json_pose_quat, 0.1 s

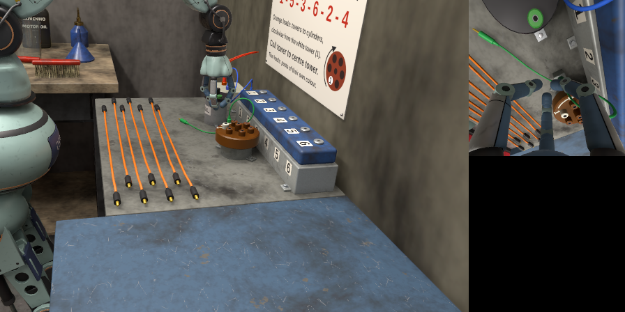R 560 44 105, 8 -5 -100, 54 -84 8, 16, tips 0 -17 145, 13 8 144, -14 8 144. Base. Camera 192 -1217 552, 30 86 -42, 95 -29 8
{"arm": {"position": [0.560, 0.044, 0.105], "rotation": [0.033, 0.958, 0.284, 0.031], "gripper": 0.016, "thumb": [0.000, -0.017, 0.145], "index": [0.013, 0.008, 0.144], "middle": [-0.014, 0.008, 0.144]}, "base": [0.000, 0.000, 0.000]}

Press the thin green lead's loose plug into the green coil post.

{"arm": {"position": [0.543, 0.066, 0.116], "rotation": [-0.040, 0.965, 0.257, 0.024], "gripper": 0.008, "thumb": [0.000, -0.012, 0.144], "index": [0.007, 0.005, 0.142], "middle": [-0.008, 0.005, 0.142]}}
